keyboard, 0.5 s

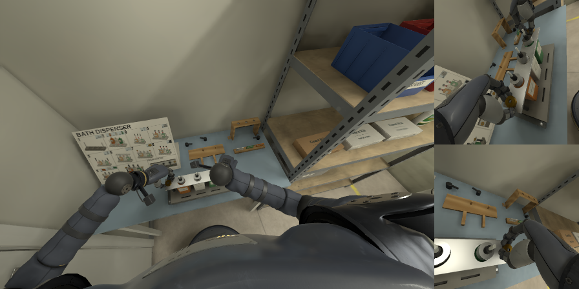R 27 626 292, 0 100 1, 29 0 96, 11, tips 18 36 123, 23 57 124, 7 67 125, -10 41 57, -22 41 52. L -225 626 233, 1 100 0, -57 0 -82, 21, tips 15 -30 125, 24 -68 126, 6 -64 125, -10 -40 65, -22 -40 58. Base. Camera 764, 0 82 57, 100 0 0

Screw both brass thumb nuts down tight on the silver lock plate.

R> r17 z2 thumb -1 -6 1 index 1 3 1 middle 0 3 1 ring 0 2 1 little 0 0 1 L> x4
